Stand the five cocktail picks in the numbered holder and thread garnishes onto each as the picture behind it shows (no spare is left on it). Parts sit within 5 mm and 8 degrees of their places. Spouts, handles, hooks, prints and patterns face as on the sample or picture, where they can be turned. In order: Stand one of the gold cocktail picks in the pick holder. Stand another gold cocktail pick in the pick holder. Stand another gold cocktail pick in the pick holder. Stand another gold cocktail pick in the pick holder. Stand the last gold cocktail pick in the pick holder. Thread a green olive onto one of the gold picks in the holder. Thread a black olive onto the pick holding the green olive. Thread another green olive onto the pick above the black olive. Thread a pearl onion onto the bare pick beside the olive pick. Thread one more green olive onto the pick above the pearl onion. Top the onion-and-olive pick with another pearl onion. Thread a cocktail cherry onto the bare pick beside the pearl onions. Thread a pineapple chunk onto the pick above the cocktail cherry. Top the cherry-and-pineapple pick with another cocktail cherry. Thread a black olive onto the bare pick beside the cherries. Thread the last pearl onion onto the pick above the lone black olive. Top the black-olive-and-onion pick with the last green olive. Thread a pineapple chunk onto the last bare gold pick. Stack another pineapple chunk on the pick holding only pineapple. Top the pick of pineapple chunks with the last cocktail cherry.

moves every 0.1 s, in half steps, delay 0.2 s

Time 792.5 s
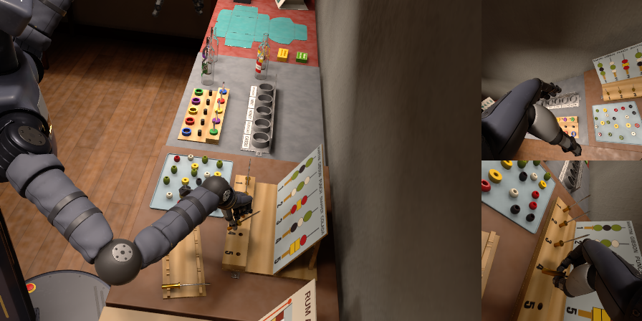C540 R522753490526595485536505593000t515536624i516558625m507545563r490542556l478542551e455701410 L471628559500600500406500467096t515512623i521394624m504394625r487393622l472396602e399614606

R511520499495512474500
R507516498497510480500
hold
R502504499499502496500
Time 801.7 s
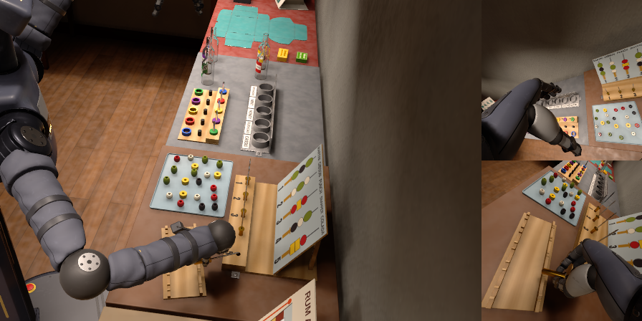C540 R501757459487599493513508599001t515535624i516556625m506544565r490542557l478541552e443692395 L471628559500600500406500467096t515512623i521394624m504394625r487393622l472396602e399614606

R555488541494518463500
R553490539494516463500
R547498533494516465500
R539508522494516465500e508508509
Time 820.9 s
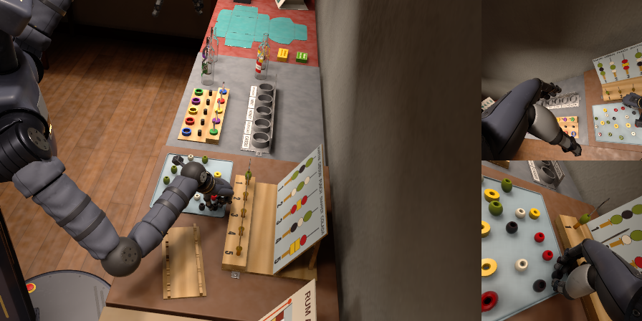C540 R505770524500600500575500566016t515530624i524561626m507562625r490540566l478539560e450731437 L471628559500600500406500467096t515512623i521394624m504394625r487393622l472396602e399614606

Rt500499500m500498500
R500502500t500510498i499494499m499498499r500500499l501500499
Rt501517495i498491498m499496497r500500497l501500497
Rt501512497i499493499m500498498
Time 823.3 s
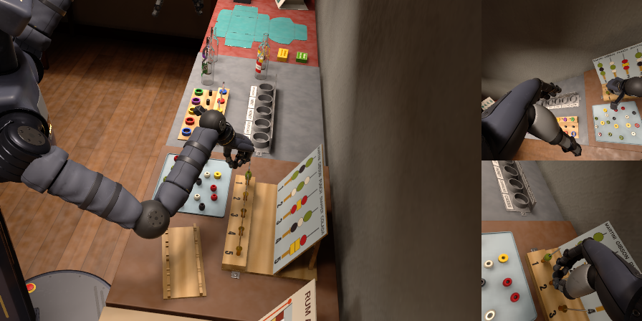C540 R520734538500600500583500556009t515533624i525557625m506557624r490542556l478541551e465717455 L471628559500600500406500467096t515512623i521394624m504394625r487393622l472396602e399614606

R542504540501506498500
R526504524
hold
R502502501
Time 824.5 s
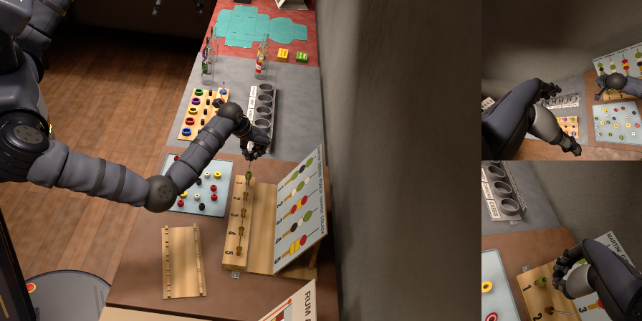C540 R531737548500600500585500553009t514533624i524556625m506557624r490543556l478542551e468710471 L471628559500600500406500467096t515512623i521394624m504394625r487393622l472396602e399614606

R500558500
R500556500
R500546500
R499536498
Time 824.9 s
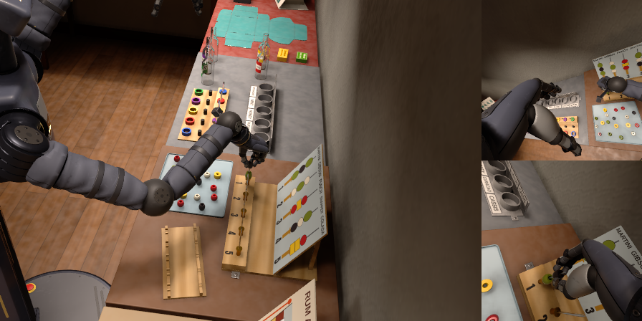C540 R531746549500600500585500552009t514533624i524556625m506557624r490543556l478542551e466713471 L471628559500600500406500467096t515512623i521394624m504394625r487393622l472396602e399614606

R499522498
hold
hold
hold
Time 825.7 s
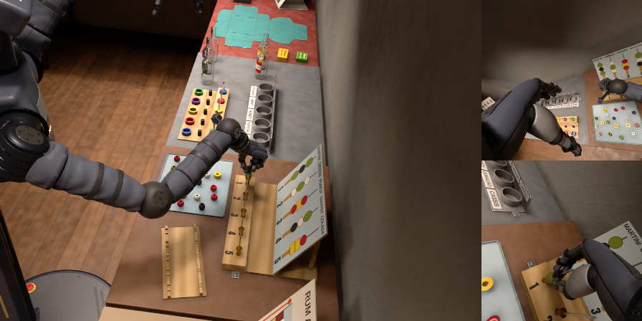C540 R531751548500600500585500553009t514532624i524556625m506557624r490543556l478542551e465716470 L471628559500600500406500467096t515512623i521394624m504394625r487393622l472396602e399614606

Rt500498500i500503500m500504500
Rt500497500i500504500m500505500
Rt501491500i500513500m500511500r500500503l500498504
R500490500t501492500i500511500r500499504l500499503
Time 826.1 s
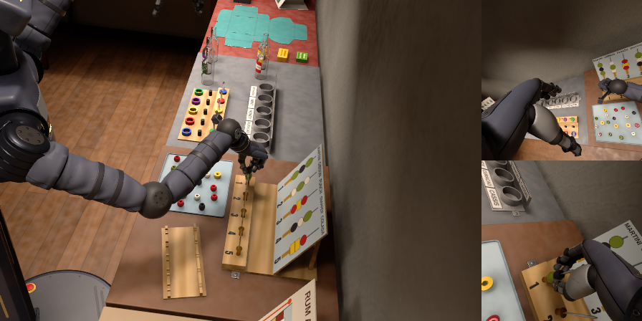C540 R531751548500600500585500552016t514529624i524559625m506561625r490543556l478542551e465716471 L471628559500600500406500467096t515512623i521394624m504394625r487393622l472396602e399614606

R498470499t501496500i499507500r500498507l501498506
R500446500r500499504l501500503
R499422502r500501504l500500503
R488420511500502500500t500503500r500499504l501499503
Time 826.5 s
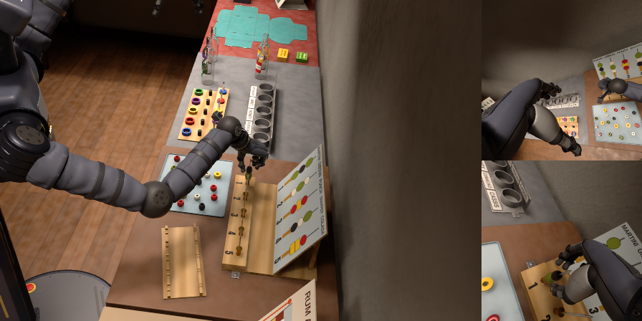C540 R531747548500600500585500552033t515522624i524570625m506570625r490541561l478540556e465715470 L471628559500600500406500467096t515512623i521394624m504394625r487393622l472396602e399614606

R461450534500504500500t500507499i500498500m500498500r500499502l501499501
R438490553500506500500t500501500i500501500m500501500r500499502l501499502e493504529
R430520561500508500500i500500501m500499500e484516533
R430540561500510500500t500497501m500500501
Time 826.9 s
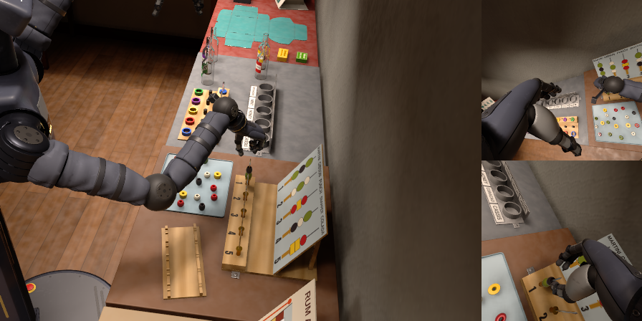C540 R526735553500600500586500551028t515527624i523569625m506570625r490540565l479539559e467710473 L471628559500600500406500467096t515512623i521394624m504394625r487393622l472396602e399614606

R433554557500510500500
R438560555500510500500i500500499
R438562555499508502500
R438562553500508500500e474518538
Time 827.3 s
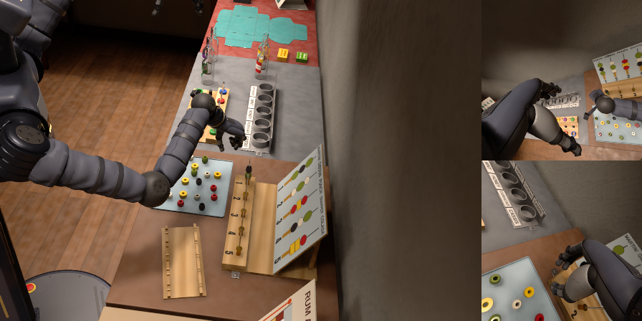C540 R512744566500600500590500545031t515524624i523570626m506570626r490540566l479539560e462715480 L471628559500600500406500467096t515512623i521394624m504394625r487393622l472396602e399614606

R441558551500508500500e487500530
R449552545500508500500e498488527
R461540534500506500500e502484521
R475526520e502488515
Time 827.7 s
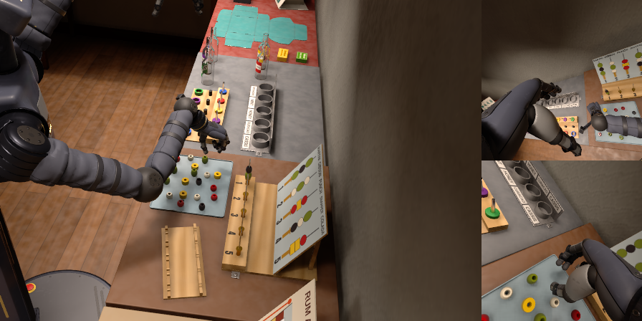C540 R499756577500600500592500539031t515524625i523570625m506570626r490540566l479539560e457719488 L471628559500600500406500467096t515512623i521394624m504394625r487393622l472396602e399614606

R489512509e500494506
hold
hold
hold
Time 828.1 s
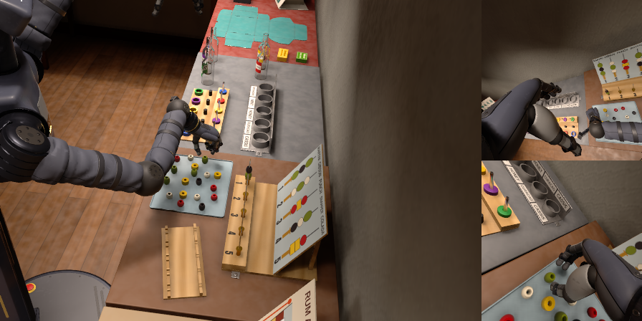C540 R494761581500600500593500537031t515524625i523570625m506570626r490540566l479539560e457717491 L471628559500600500406500467096t515512623i521394624m504394625r487393622l472396602e399614606

hold
hold
R500498500
hold
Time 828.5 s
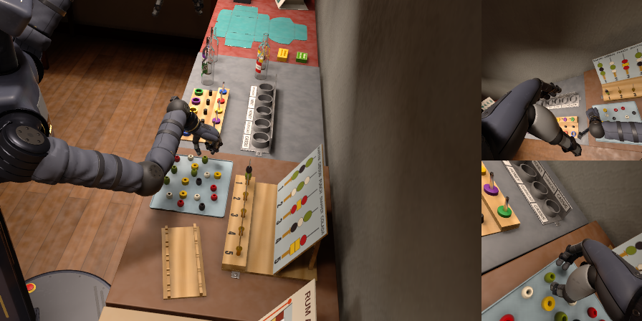C540 R494761581500600500593500537031t515524625i523570625m506570626r490540566l479539560e457717491 L471628559500600500406500467096t515512623i521394624m504394625r487393622l472396602e399614606

hold
hold
R500514500e502496499
R500528500t500505500i500497501m500495500e507492498
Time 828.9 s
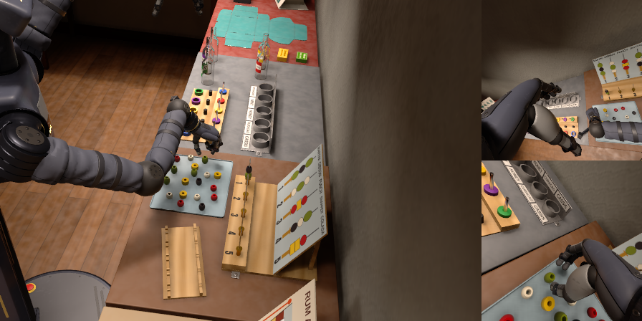C540 R494761581500600500593500537031t515524625i523570625m506570626r490540566l479539560e457717491 L471628559500600500406500467096t515512623i521394624m504394625r487393622l472396602e399614606

R501534498500502500500t500506500m500494500e509488498
R498532499i500496500m500494500e508488500
R500524500t500505500i500493500m500494500e506490500
R500516500t500504500m500494500e504494501
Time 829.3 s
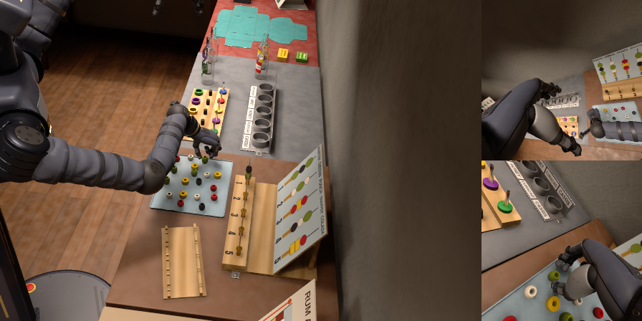C540 R494766581500600500593500537025t515527625i524568626m506566626r490540566l479539560e458715491 L471628559500600500406500467096t515512623i521394624m504394625r487393622l472396602e399614606

R500508500t500505500i500494500m500494500e502496501
R498504499t500501499i500498499m500499499
Rt501509497i499495498m500497498r500500499l500500499
Rt502517494i499492497m500493496r500500497l500500498
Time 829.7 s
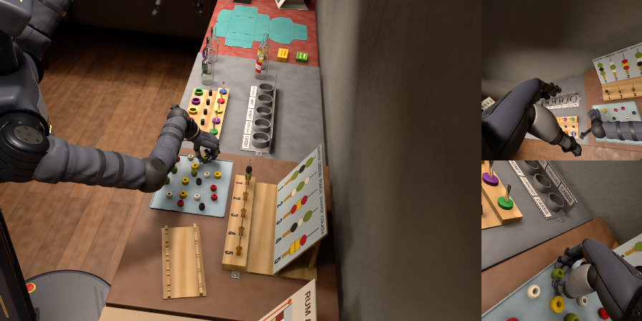C540 R494769581500600500593500536015t515531625i524562626m506560626r490540566l479539560e459713491 L471628559500600500406500467096t515512623i521394624m504394625r487393622l472396602e399614606

Rt502522492i498489496m500490495l501500497
Rr500500497
Rm499491496r500500497l501501497
R500492500
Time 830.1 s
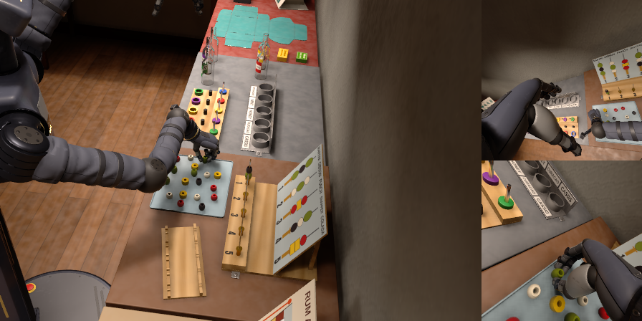C540 R494770581500600500593500536012t515533624i524561625m507559625r490540563l479539557e459713491 L471628559500600500406500467096t515512623i521394624m504394625r487393622l472396602e399614606

R501472498500498500500r500500497l500500498e518472495
R506446495500496500500r500501497l500500498e529458488
R517422484500494500500e532458476
R529412473500492500500r500501497l500501498e533460466
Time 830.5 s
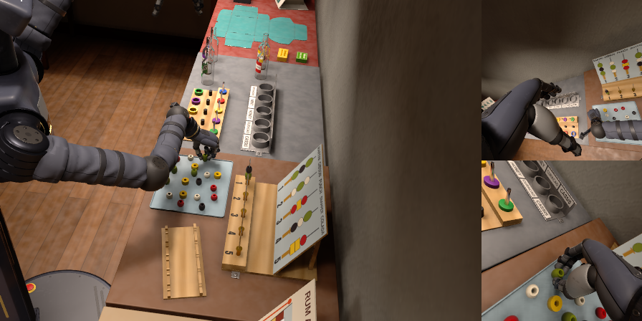C540 R494766581500600500593500537011t515534624i523561625m506559625r490540560l479539555e461711491 L471628559500600500406500467096t515512623i521394624m504394625r487393622l472396602e399614606

R548414458500492500500
R560426447500492500500
R565432442500492500500r500501499l500501499
R566436440500492500500
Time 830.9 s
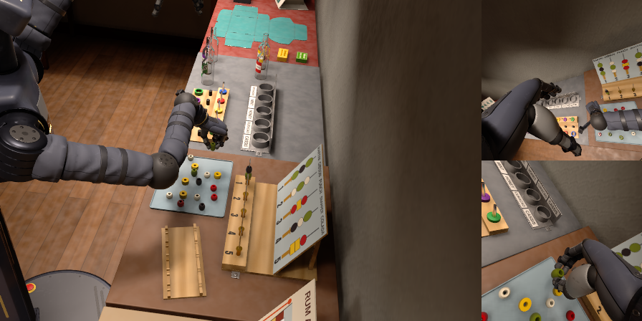C540 R502748574500600500591500542011t515534624i523561625m506559625r490541557l478540552e468703484 L471628559500600500406500467096t515512623i521394624m504394625r487393622l472396602e399614606

R568442439499492502500
R571452436499492502500
R574470434500492500500
R571486436500492500500
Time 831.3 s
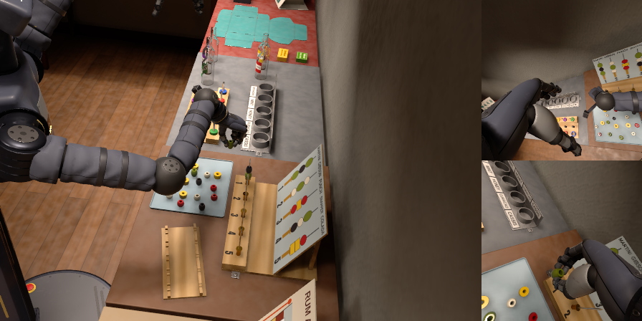C540 R516736561500600500588500548011t515534624i523561625m506559625r490542557l478541551e473696472 L471628559500600500406500467096t515512623i521394624m504394625r487393622l472396602e399614606

R557498448500494500500
R539502466
R519504485
hold
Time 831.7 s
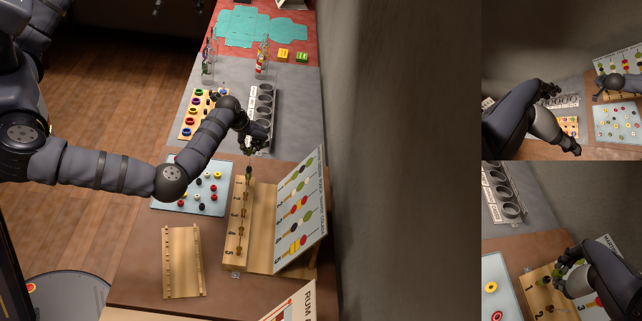C540 R530733549500600500585500552011t515534624i523561625m506559625r490542556l478541551e475694464 L471628559500600500406500467096t515512623i521394624m504394625r487393622l472396602e399614606

hold
hold
hold
R498508501
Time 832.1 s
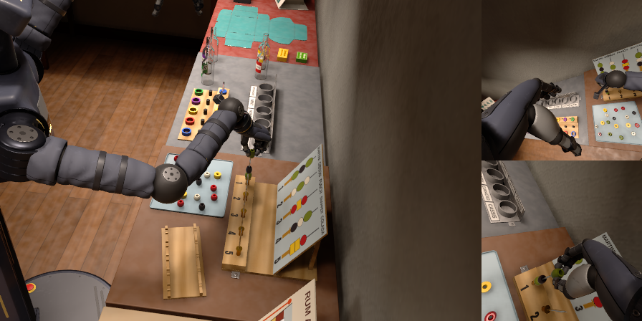C540 R531733548500600500585500552011t515534624i523561625m506559625r490542556l478541551e475694463 L471628559500600500406500467096t515512623i521394624m504394625r487393622l472396602e399614606

R497518503
R497526503
R499528502
R500536500
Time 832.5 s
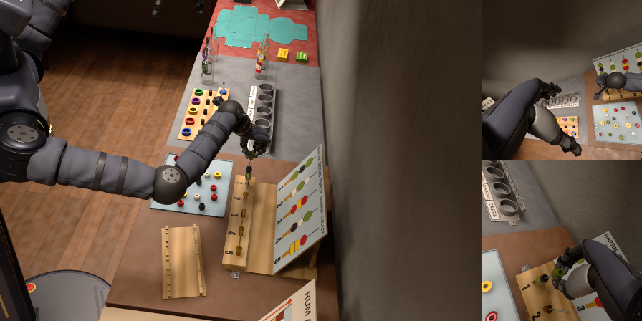C540 R531736548500600500586500552011t515534624i523561625m506559625r490542556l478541551e475695463 L471628559500600500406500467096t515512623i521394624m504394625r487393622l472396602e399614606

R501546498
R501544498
R500536500
R500524500
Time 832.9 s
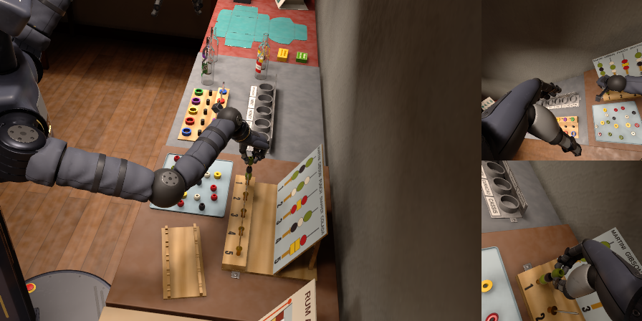C540 R531742548500600500585500552011t515534624i523561625m506559624r490542556l478541551e474698463 L471628559500600500406500467096t515512623i521394624m504394625r487393622l472396602e399614606

hold
hold
hold
R500508500t501515496i499492498m500494498
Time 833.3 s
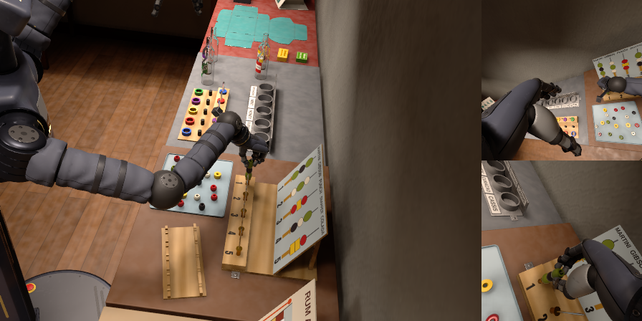C540 R531745548500600500586500552011t515534624i523561625m506558624r490542556l478541551e473699464 L471628559500600500406500467096t515512623i521394624m504394625r487393622l472396602e399614606

R500504500t500505498i500497499m500498499
Rt500499500i500501500m500501500
Rt500498500i500502500m500502500
Rt500497500i500503500m500503500
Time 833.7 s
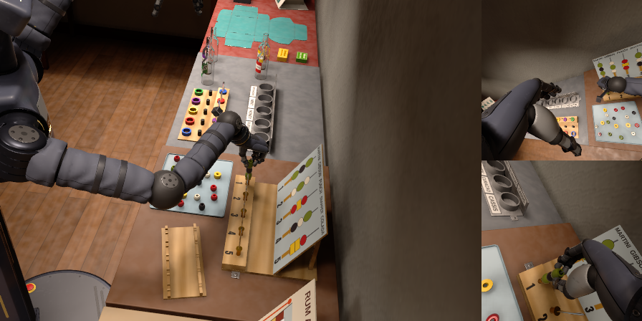C540 R531744548500600500586500552013t515533624i524562625m506559625r490542556l478541551e473699464 L471628559500600500406500467096t515512623i521394624m504394625r487393622l472396602e399614606

Rt500497500i500504500m500504500
Rt500492500i500508500m500510500r500499502l500499502
Ri500506500r500498506l501498505
Rr500500505l500499504
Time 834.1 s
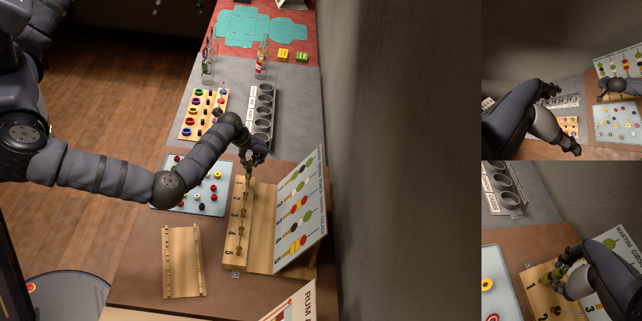C540 R531745548500600500586500552019t515530624i524565625m506562625r490542556l478541551e473700464 L471628559500600500406500467096t515512623i521394624m504394625r487393622l472396602e399614606

R500484500r500499503
R498462499t500501500i500499500m500500501r500500505l500500504
R485446494t501504500m500499500
R464444487t500500501i500500501m500500501e507478469
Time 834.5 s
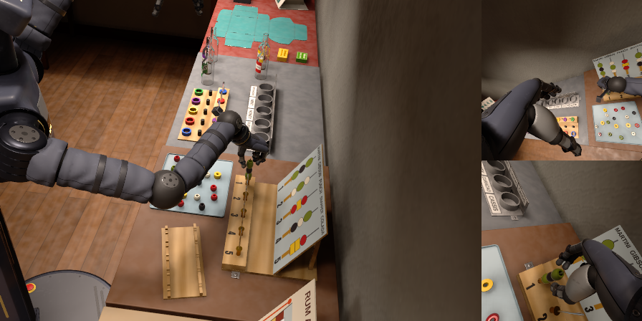C540 R531743548500600500585500552033t515523624i524571625m506571625r490541562l478540556e473699464 L471628559500600500406500467096t515512623i521394624m504394625r487393622l472396602e399614606

R442472478t501503500i500498500m500498500e503492455
R424510473t500499500i500499500m500499500
R417546469
R421558470
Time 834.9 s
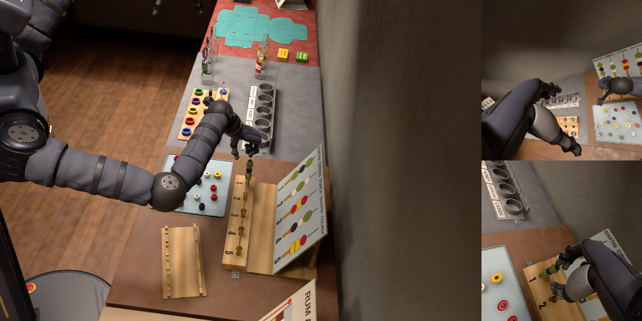C540 R522735545500600500586500552029t515525624i524569626m506570625r490541566l478539559e474696458 L471628559500600500406500467096t515512623i521394624m504394625r487393622l472396602e399614606

R424566473
R426568476
R428570476
R434566476e478532468
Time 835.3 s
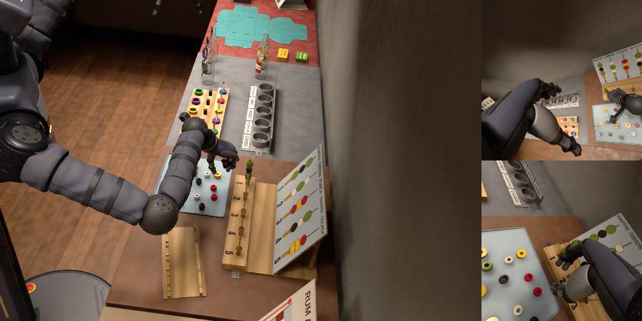C540 R508745540500600500586500552030t515524624i524569625m506569625r490541566l478539559e471704447 L471628559500600500406500467096t515512623i521394624m504394625r487393622l472396602e399614606

R445554482500498500500
R460540486
R475524493
hold
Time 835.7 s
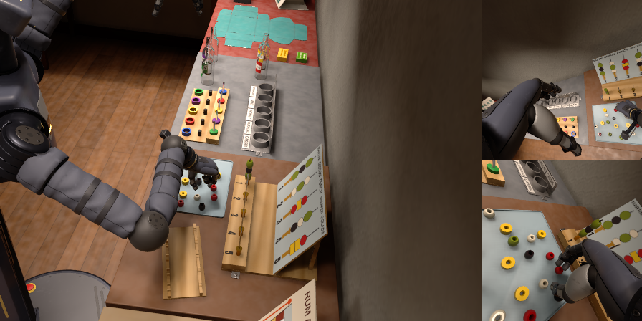C540 R492760535500600500585500552030t515524624i524569625m506569625r490541566l478539559e466711441 L471628559500600500406500467096t515512623i521394624m504394625r487393622l472396602e399614606

R498502499
hold
hold
R500510500
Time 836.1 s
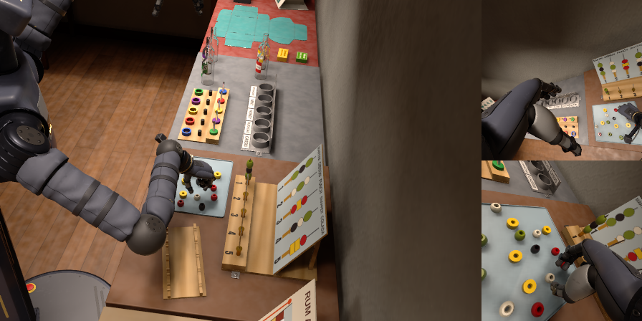C540 R490762534500600500585500553030t515524624i524569625m506569625r490541566l478539559e465713439 L471628559500600500406500467096t515512623i521394624m504394625r487393622l472396602e399614606

R501524498t500501500i500498500m500499500
R501532498t500504500i500495500m500495500
R500532500i500495500
R500528500t500504500i500495500m500495500
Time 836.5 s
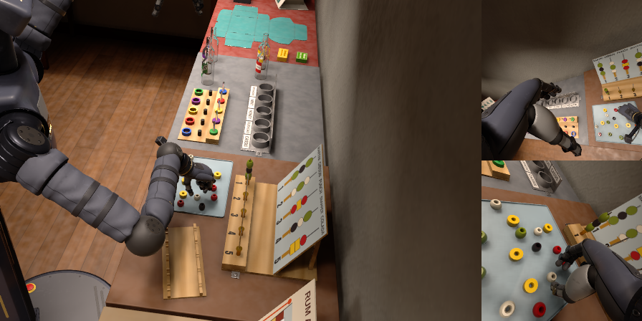C540 R491765534500600500585500553029t515525624i524568625m506569625r490541566l478539559e464714439 L471628559500600500406500467096t515512623i521394624m504394625r487393622l472396602e399614606

R500520500t500504500i500495500m500495500
R498512499i500495500m500495500
Rt500503500i500495500m500495500
Rt500499500i500499500m500495500
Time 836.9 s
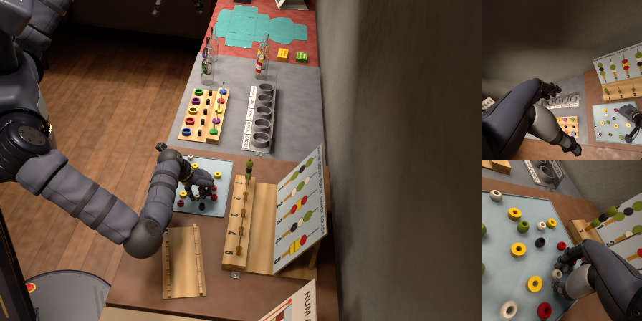C540 R491770534500600500585500553019t515529624i524562626m506563625r490541566l478539559e463716440 L471628559500600500406500467096t515512623i521394624m504394625r487393622l472396602e399614606

R500500500m500495500
Ri500501499m500495500
Rt501507499i499495499m500499499
Rt501515496i499492498m500497497r500500497l501500498
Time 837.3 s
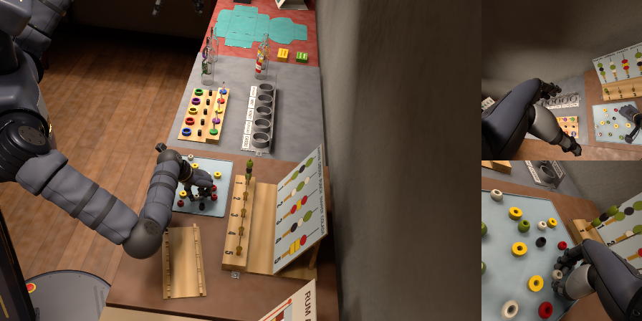C540 R490771534500600500585500553015t515528624i524560626m506557626r490541566l478539559e462717440 L471628559500600500406500467096t515512623i521394624m504394625r487393622l472396602e399614606

R500486500t501512497i499494499m500498498
R500464500t501512497i499494498m500496498l501501497
R508440500t501513496i498492497m500495497r500500497e519470499
R517422499t502514496i498491497m500494497l500500498e523458499
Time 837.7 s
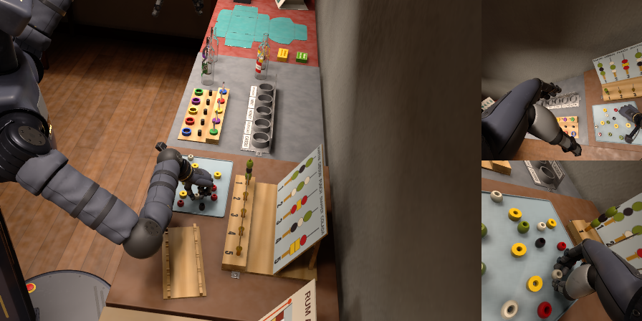C540 R491769534500600500585500553012t515531624i524560626m506557625r490541564l479539558e463716440 L471628559500600500406500467096t515512623i521394624m504394625r487393622l472396602e399614606

R537416496t502515496r500500497l500500498
R551420496i499491497r500500497l500500498
R562426494l500501498
R568430495t502516495i498490496m499494497r499501497l500501498
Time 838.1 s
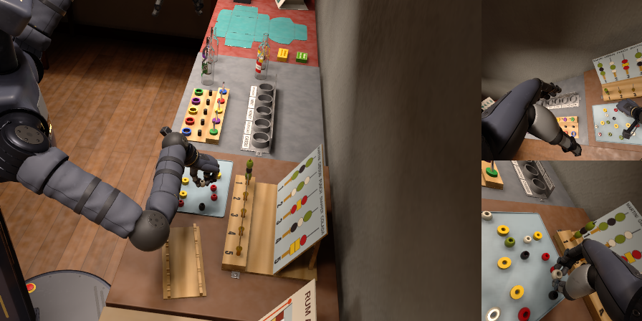C540 R496753533500600500585500552012t514531624i524559626m507557624r491541561l479540555e467709439 L471628559500600500406500467096t515512623i521394624m504394625r487393622l472396602e399614606

R575436495m499493497l500501498
R579442494r500501498l500501498
R583456493t503517494r500501498
R583474493t503519494i498489496e513472519
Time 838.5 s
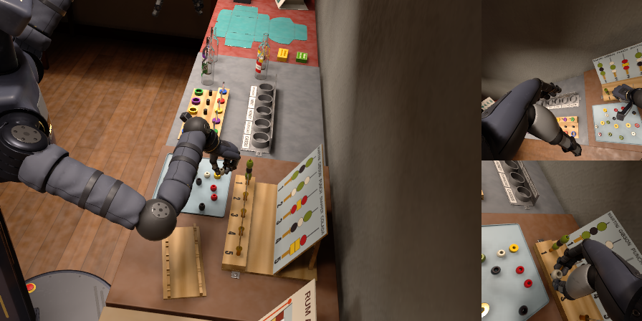C540 R509740532500600500585500553011t514531624i524559625m506556624r490541558l478541553e470701440 L471628559500600500406500467096t515512623i521394624m504394625r487393622l472396602e399614606

R573490494t503520493i498488496m500492497r500501499
R556500496
R530502496
R511500497m499492496
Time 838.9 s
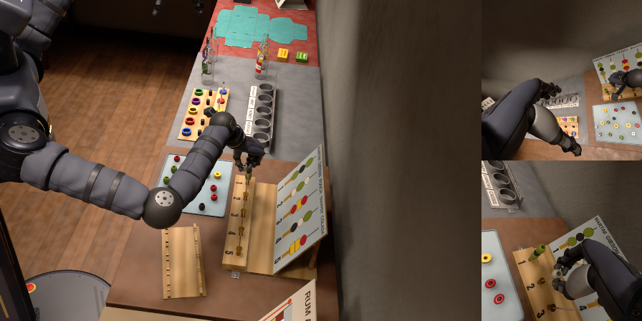C540 R526734531500600500585500553011t514531624i524559625m506556625r490542556l478542551e473695444 L471628559500600500406500467096t515512623i521394624m504394625r487393622l472396602e399614606

hold
hold
hold
hold
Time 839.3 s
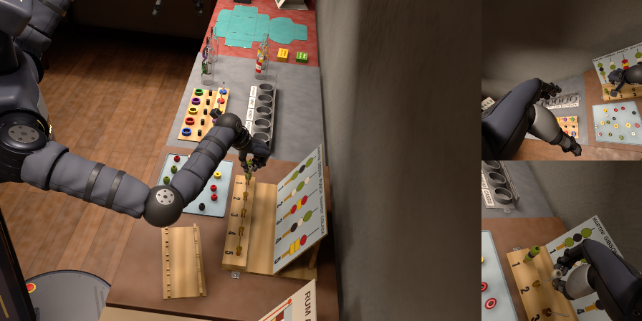C540 R530734530500600500585500553011t514532624i524559626m506556625r490542556l478542551e473695445 L471628559500600500406500467096t515512623i521394624m504394625r487393622l472396602e399614606

R499510498
R498518493
R498524493
R499528498
